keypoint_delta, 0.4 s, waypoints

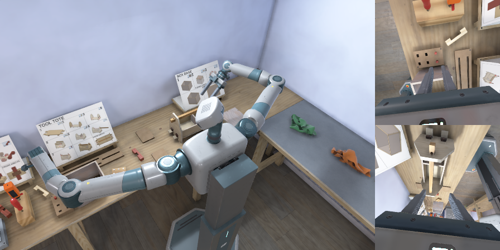R 160 1160 1426, -55 76 -34, 53 0 -85, 76. L -726 1307 804, 0 100 0, -56 0 83, 26. Base. Camera 2342, 2 71 70, 100 -3 0

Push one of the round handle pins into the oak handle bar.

R499500500 L499625496499501500499501500 B500500500
